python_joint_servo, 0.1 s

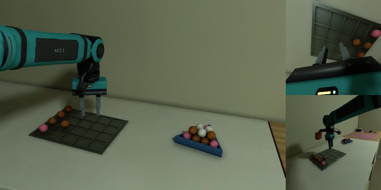R joints -14 16 88 0 76 -30, 792 177 83, 0 0 -100, -69 73 0, 39. Camera 166 -444 558, 76 50 -42, 56 -83 5
arm.servo_j([-0.239, 0.275, 1.540, -0.004, 1.320, -0.519])
arm.gripper.move(0.039)

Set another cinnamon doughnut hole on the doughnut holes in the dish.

arm.servo_j([-0.333, 0.264, 1.575, -0.005, 1.298, -0.354])
